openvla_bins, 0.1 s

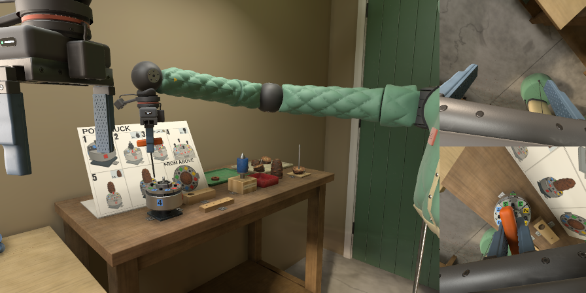R -208 5 890, 1 99 15, -21 -15 97, 15. L -168 5 330, 1 99 16, 30 -15 94, 110. Base. Camera 350, -1 -99 -16

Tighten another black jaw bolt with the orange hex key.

127 129 128 128 120 127 1 128 128 128 128 128 128 255 128 128 128
